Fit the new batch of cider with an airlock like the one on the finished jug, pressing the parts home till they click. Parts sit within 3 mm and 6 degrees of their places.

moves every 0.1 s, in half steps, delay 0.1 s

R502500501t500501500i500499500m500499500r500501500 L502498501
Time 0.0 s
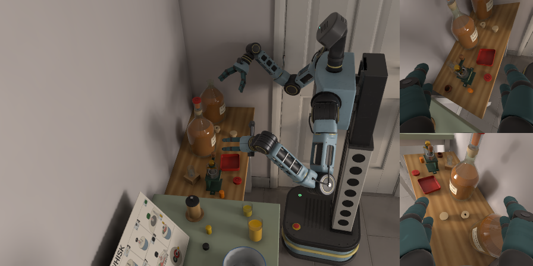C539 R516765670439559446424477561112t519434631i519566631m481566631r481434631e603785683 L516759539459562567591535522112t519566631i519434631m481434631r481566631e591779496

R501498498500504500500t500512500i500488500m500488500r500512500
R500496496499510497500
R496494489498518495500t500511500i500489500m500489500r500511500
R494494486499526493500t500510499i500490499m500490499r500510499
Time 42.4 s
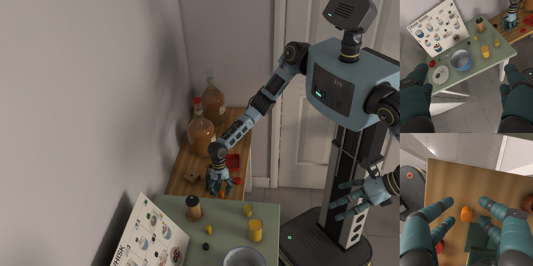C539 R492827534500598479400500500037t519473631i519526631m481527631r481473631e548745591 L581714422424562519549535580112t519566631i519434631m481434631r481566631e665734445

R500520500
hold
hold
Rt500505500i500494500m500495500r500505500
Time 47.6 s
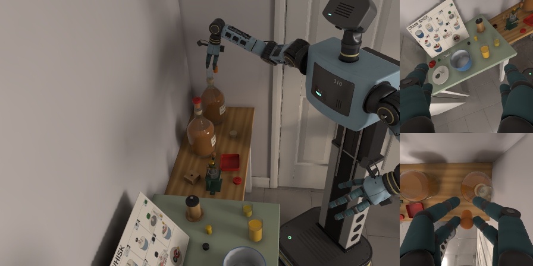C539 R491742687479598504522501598018t519483631i519517631m481518631r481483631e567716651 L581714422424562519549535580112t519566631i519434631m481434631r481566631e664734445

R503488548502518501500
R502494523
hold
hold
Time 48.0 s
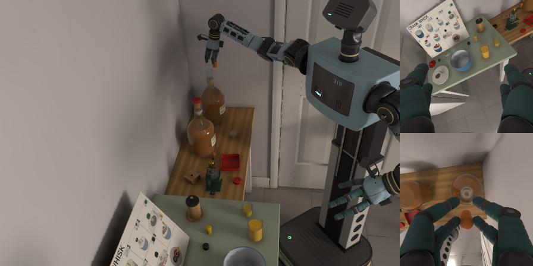C539 R491740695479598506531501595018t519483631i519517631m481518631r481482631e563711652 L581714422424562519549535580112t519566631i519434631m481434631r481566631e665734445

hold
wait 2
Rm500495498
hold
hold
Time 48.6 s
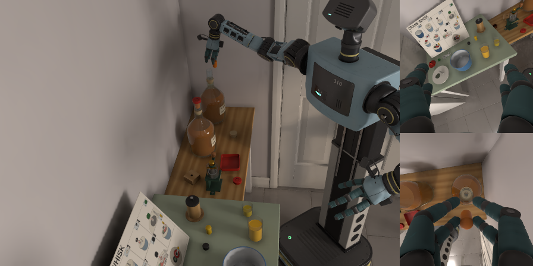C539 R491740695479598507532500595018t519483631i519517631m481518631r481482631e563711652 L581714422424562519549535580112t519566631i519434631m481434631r481566631e665734445

R485500504
R466504510r500505499
R455512514
R457518515
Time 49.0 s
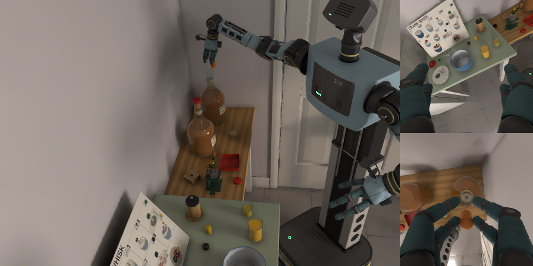C539 R487741696479598506531500595018t519483631i519517631m481517631r481482631e559708652 L581714422424562519549536580112t519566631i519434631m481434631r481566631e665734445

R472524511502500501500
R486524506
R496526503
R502524501m500495499
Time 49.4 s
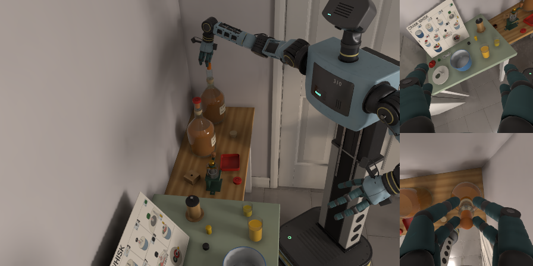C539 R483745698480598507531500595018t519483631i519517631m481517631r481482631e556705651 L581714422424562519549535580112t519566631i519434631m481434631r481566631e664734445

R503524499
R503524499500500500500r500506499
R503524499
R503522499t500494500i500506500m500501499r500500499
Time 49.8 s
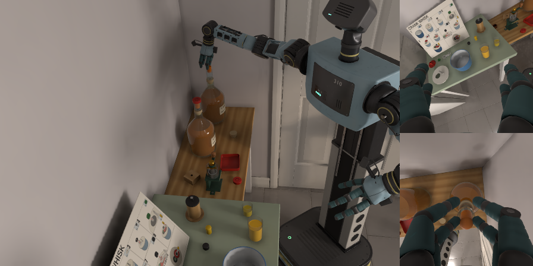C539 R483750698480598507531500595018t519483631i519517631m481518631r481482631e556707651 L581714422424562519549535580112t519566631i519434631m481434631r481566631e665734445

R503516499t500493500i500507500m500503499r500497499
Rm500504499r500496499
Rm500504499r500496499
Rm500504500r500496500
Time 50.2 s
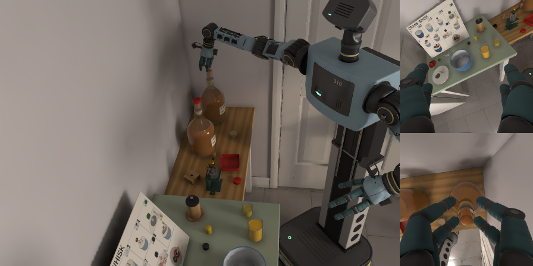C539 R483753698480598507531500595031t519476631i519523631m481521630r481480631e556708650 L581714422424562519549535580112t519566631i519434631m481434631r481566631e665734445

hold
Rm500502501
hold
hold
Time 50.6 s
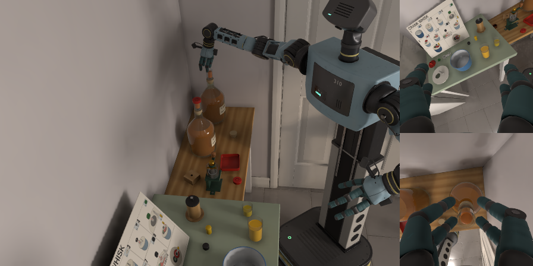C539 R483753698480598507531500595032t519476631i519524631m481524631r481477631e556708650 L581714422424562519549535580112t519566631i519434631m481434631r481566631e665734445

hold
hold
hold
hold
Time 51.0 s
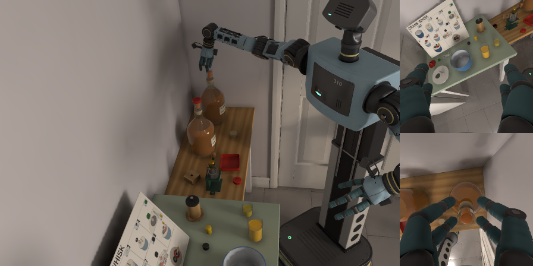C539 R483753698480598507531500595032t519476631i519524631m481524631r481477631e556708650 L581714422424562519549535580112t519566631i519434631m481434631r481566631e665734445

hold
hold
hold
hold
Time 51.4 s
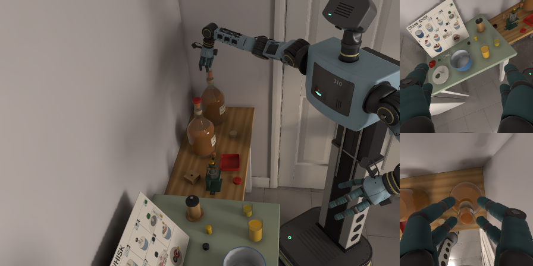C539 R483753698480598507531500595032t519476631i519524631m481524631r481477631e556708650 L581714422424562519549535580112t519566631i519434631m481434631r481566631e665734445

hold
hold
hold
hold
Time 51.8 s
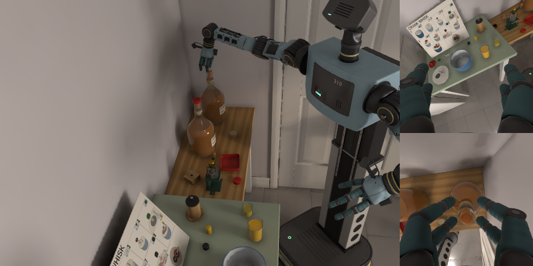C539 R483753698480598507531500595032t519476631i519524631m481524631r481477631e556708650 L581714422424562519549535580112t519566631i519434631m481434631r481566631e665734445

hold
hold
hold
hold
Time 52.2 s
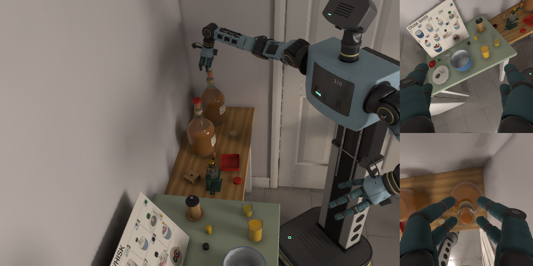C539 R483753698480598507531500595032t519476631i519524631m481524631r481477631e556708650 L581714422424562519549535580112t519566631i519434631m481434631r481566631e665734445

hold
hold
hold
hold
